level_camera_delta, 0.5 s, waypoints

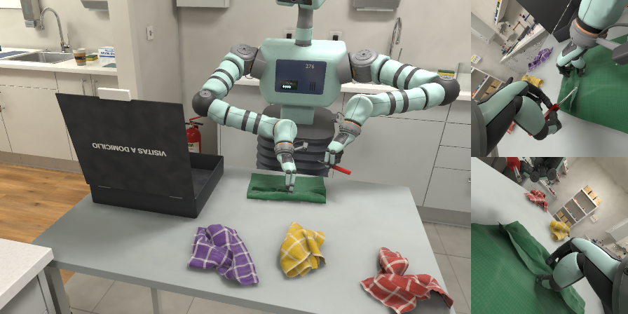R 174 580 978, -1 97 -23, 0 -23 -97, 15, tips 13 20 104, 13 59 105, 5 36 63. L 305 506 990, 0 100 0, 69 0 72, 3, tips 16 -27 90, 16 -48 92, 5 -38 54. Base. Camera 598, 0 43 90, 100 -1 0

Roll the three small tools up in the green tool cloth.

R500501501496500499493t500504500i500494500m500500500 L500500500500500500497t500495498i501505497m500500500 B500500500
